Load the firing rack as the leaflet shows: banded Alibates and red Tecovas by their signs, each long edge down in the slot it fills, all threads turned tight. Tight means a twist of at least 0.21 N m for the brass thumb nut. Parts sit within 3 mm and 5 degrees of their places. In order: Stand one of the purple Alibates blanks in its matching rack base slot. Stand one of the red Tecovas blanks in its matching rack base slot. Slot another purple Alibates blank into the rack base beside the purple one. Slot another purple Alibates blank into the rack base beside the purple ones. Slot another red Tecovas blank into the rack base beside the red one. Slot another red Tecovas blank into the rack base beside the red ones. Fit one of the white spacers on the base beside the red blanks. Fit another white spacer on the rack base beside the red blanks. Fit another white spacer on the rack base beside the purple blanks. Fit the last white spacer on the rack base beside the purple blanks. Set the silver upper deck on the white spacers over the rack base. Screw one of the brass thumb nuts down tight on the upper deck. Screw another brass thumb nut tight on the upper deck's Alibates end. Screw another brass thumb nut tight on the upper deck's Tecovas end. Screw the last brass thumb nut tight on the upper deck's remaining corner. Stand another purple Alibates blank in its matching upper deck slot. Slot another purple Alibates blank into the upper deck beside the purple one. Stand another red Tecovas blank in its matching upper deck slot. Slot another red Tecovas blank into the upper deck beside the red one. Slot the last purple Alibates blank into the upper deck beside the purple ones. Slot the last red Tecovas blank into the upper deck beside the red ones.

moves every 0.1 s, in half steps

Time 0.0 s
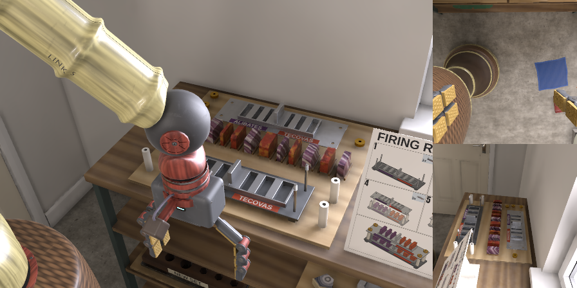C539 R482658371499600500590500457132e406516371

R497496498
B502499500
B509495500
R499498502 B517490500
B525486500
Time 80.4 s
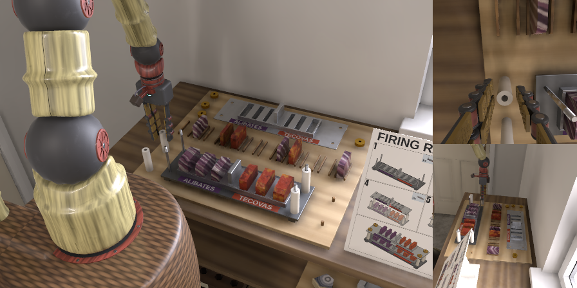C539 R442718534500600499589499454033e438558481

hold
hold
hold
hold
hold
hold
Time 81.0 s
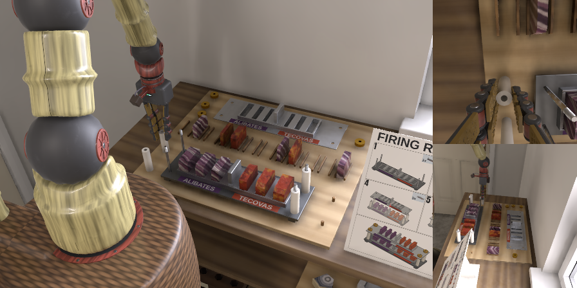C539 R442718534500600499589499454019e438558481

hold
hold
hold
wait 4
R502494497
hold
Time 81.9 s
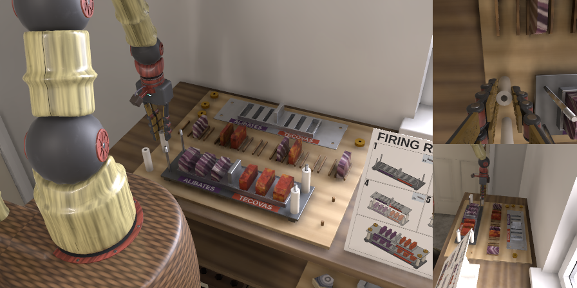C539 R442718534500600499589499454019e438558481

hold
hold
R499466497
R501434494
R504406484
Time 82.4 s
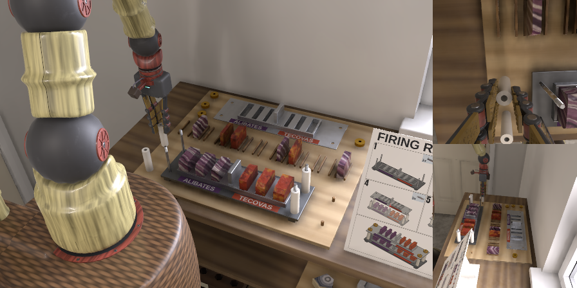C539 R443709533500600500589500454019e437553477

R507398467
R511400449499500502500
R514412430
R518430414
R521448406
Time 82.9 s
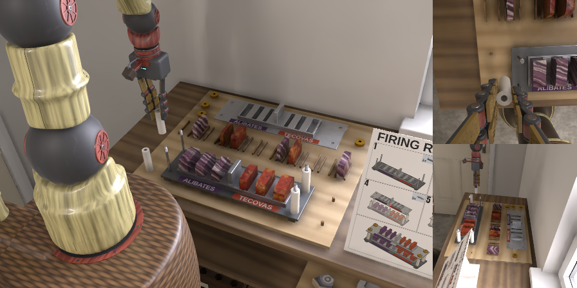C539 R446687517500600500589501454019e438534457

R518476414
R514498434
R509506464
R503502486
hold
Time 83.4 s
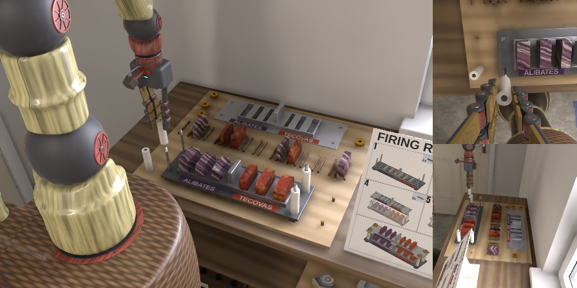C539 R448687505500600499589500454019e439530448

hold
hold
hold
R502504497
R502512497503500499500
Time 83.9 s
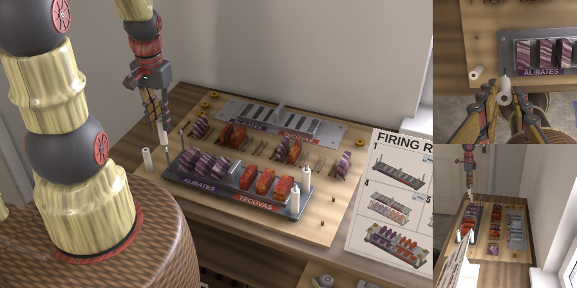C539 R448687505500600499589500454019e439530448

R502516497
R499512497
R499510497
R501506498
R502502497
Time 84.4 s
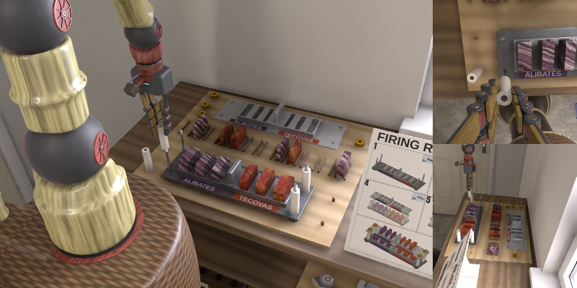C539 R448691505500600500589500454019e439532450

hold
hold
hold
R501514498e506510522
R501534498e509522537
R501552498e509532546
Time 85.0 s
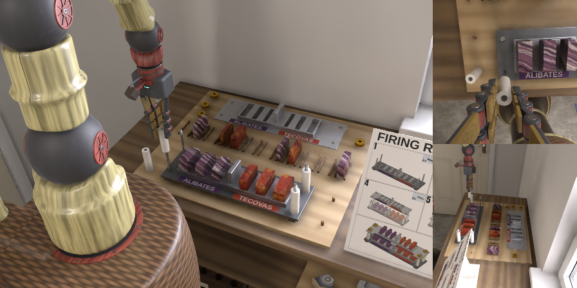C539 R448695505500600500589500454019e440534454

R500562496e508542551
R500564496
R500560496
R499546497
R500532496
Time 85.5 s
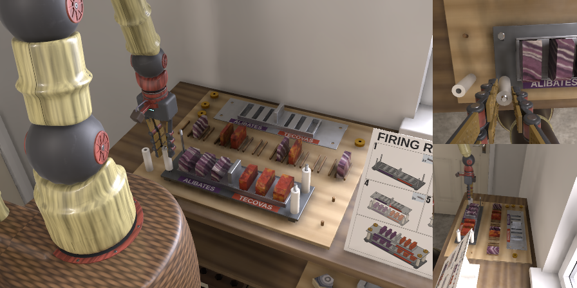C539 R448711505500600500589500454019e442545466

R500514496
hold
hold
R499496497500500500510
hold
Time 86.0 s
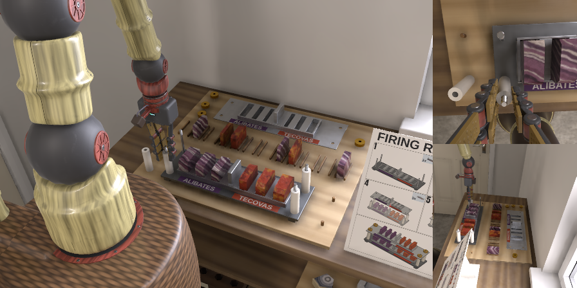C539 R448714505500600501589500454019e442546467

hold
hold
hold
hold
hold
hold
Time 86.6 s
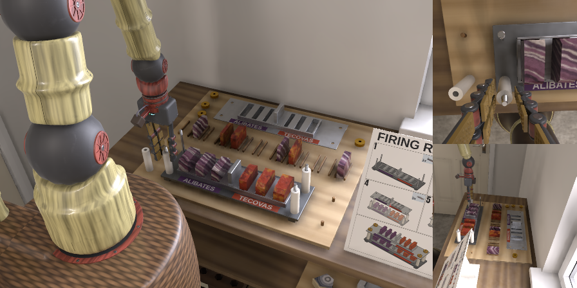C539 R448714505500600500589500454029e442546467

R502474497
R502448497
R501424498
R496418500500500500504
R471444516
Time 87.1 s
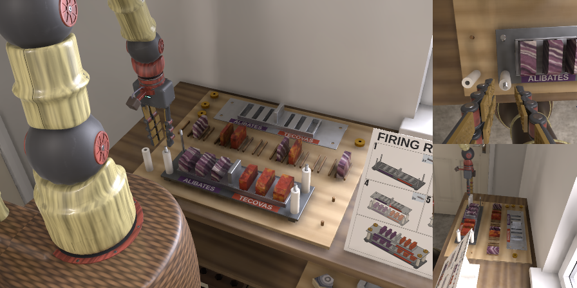C539 R447698505500600501589500454029e440537458

R445484529497500501500
R432520535
R435538534
R455546523
R476542510
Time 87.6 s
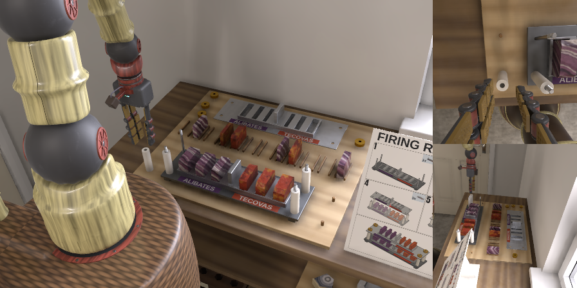C539 R433706514501600499589499454033e432542465

R494526499
hold
hold
hold
R501518498
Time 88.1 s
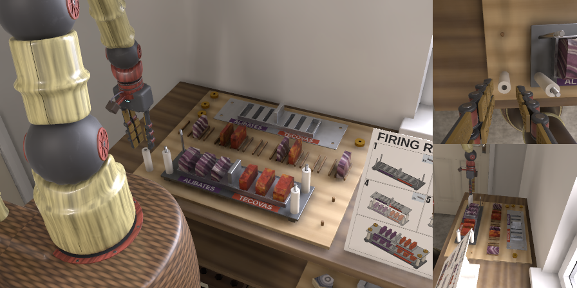C539 R432709514500600500589500454033e432545468

R501536498
R501540498
R500530500
R500518496500500500500
R502508497
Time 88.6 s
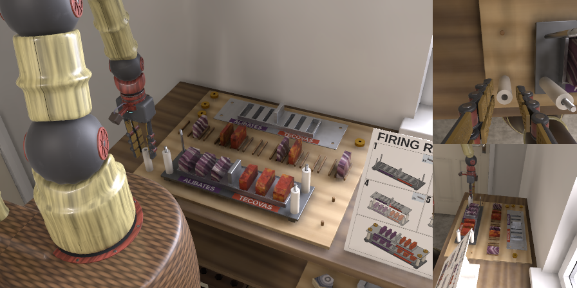C539 R432718514500600499589500454033e432551473

hold
hold
hold
R501498498500500500467
hold
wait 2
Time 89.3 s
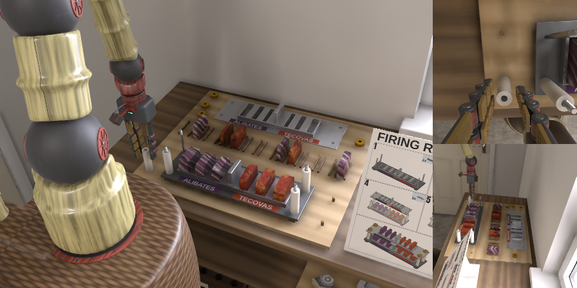C539 R432718514500600499589500454033e432552474

hold
hold
hold
hold
hold
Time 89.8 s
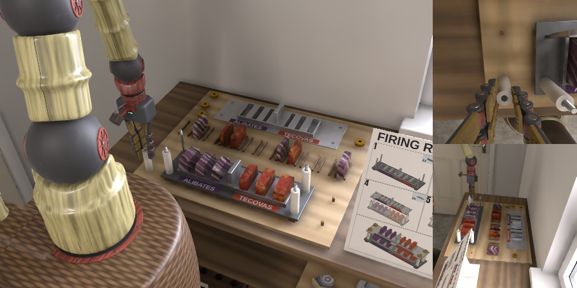C539 R432718514500600499589500454019e432552474

hold
hold
hold
R501468498
R503436499
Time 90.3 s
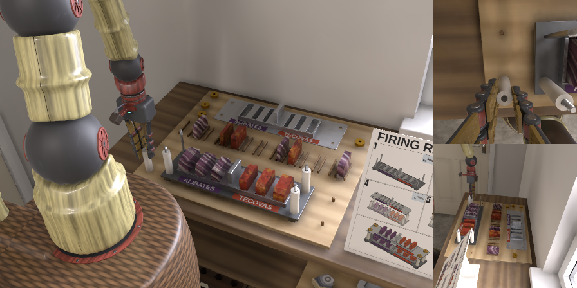C539 R432716514500600499589500454019e432550473

R516410504
R534402505
R553404516
R568412522
R578424528
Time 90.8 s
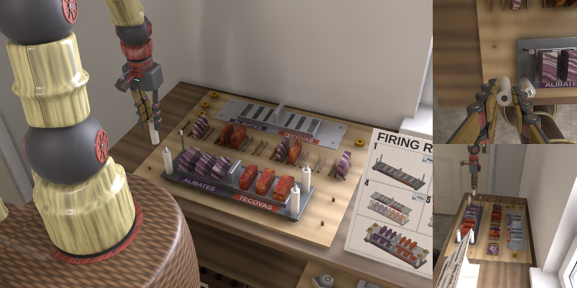C539 R442693517500600500589500454019e437536459

R580436529
R570470523
R553498516
R529510505
hold
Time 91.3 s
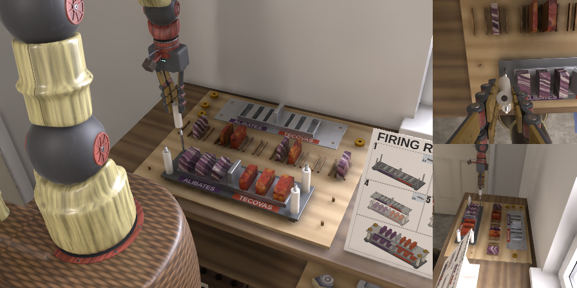C539 R458687523500600499589500454019e444535459

hold
R500496496
R501498498
R503506499
R501512498
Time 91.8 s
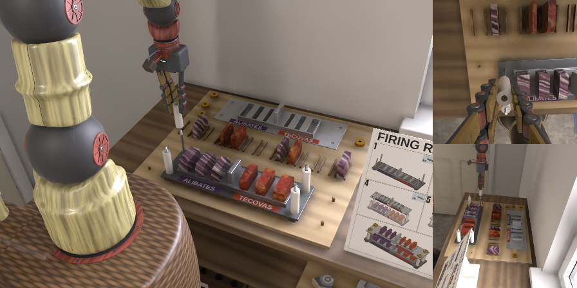C539 R458687523500600499589500454019e444536460

R500514496503500499500
R500512496
R500510496
R502508497
R501502498
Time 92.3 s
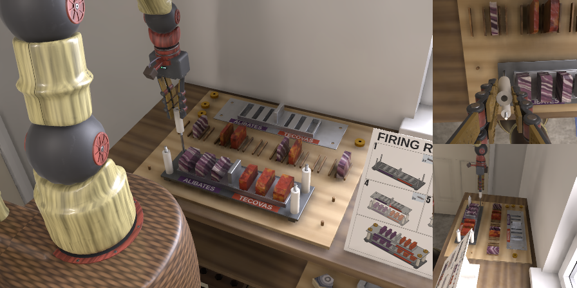C539 R458691523501600500589500454019e444537461

hold
hold
hold
R502514497
R502534497
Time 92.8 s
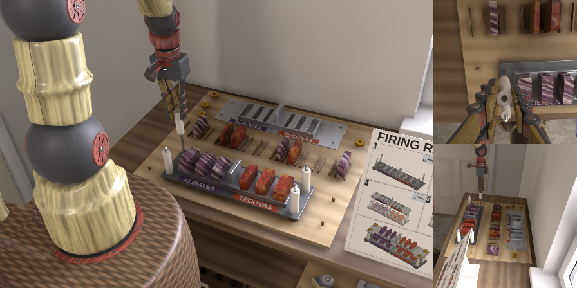C539 R458694523500600500589500454019e444538462

R501552498
R501560498
R499564497500500500500
R500560496
R500546496
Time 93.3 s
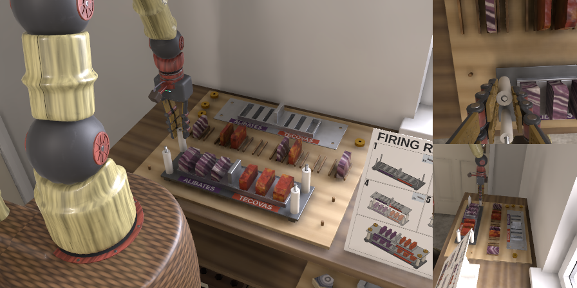C539 R458710523500600499589499454019e446548472

R500532496
R501514498
hold
hold
R502498497500500500510
hold
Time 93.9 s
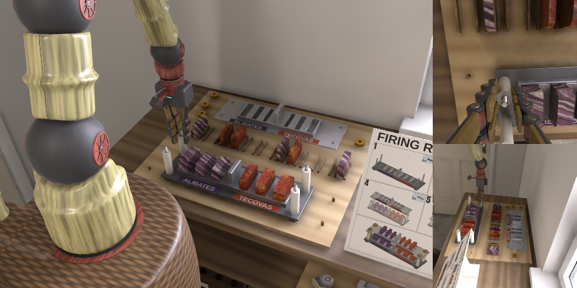C539 R458714523500600500589500454019e447552474

hold
hold
hold
hold
hold
hold
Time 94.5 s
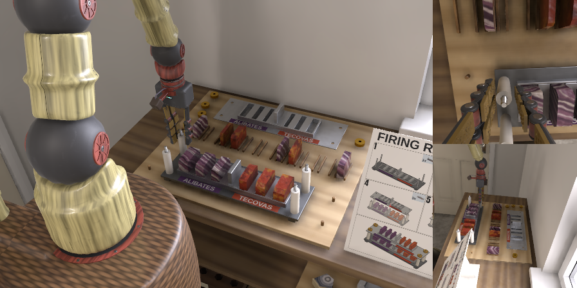C539 R458714523500600500589499454029e447552474

R501468498
R501440498
R503412499
R509410500
R539438520
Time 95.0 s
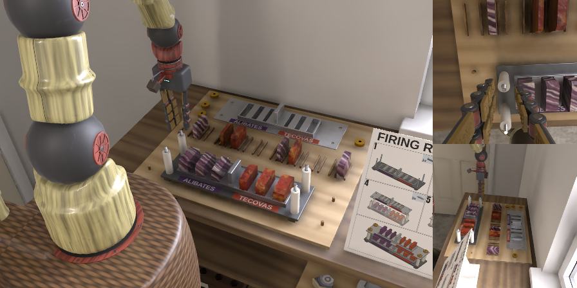C539 R458698523501600501589500454029e445542466

R573482537
R591512546
R593520550
R589520546
R588518543
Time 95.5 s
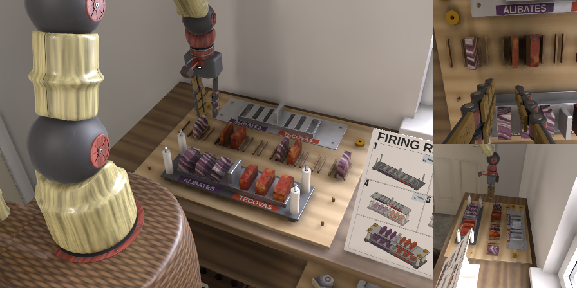C539 R480700536500600499589500454029e457549473

R588518543
R590520544
R591520547
R589522546
R589520546
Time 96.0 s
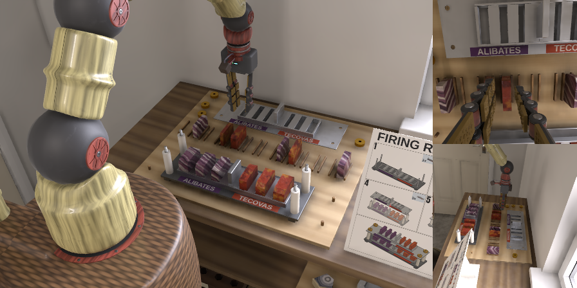C539 R504706548500600499589500454029e471563481

R589520546
R589520546502500501500
R586520544
R573516537
R558512528
